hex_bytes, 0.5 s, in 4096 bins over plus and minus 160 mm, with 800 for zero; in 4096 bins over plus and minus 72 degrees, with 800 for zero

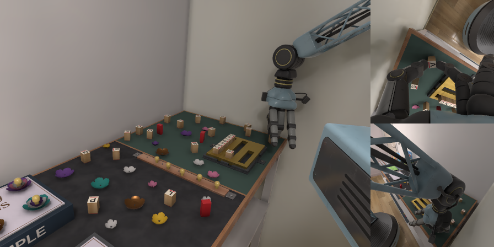R 353 354 833, -1 100 -5, -8 -5 -100, 17, tips 0 -21 176, 30 120 161, 0 19 178, -30 124 157. Base. Camera 394, 2 37 93, 100 -6 0

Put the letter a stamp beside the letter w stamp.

800800800800800800FFF80094B76880075988A80063370E80076587D800800800
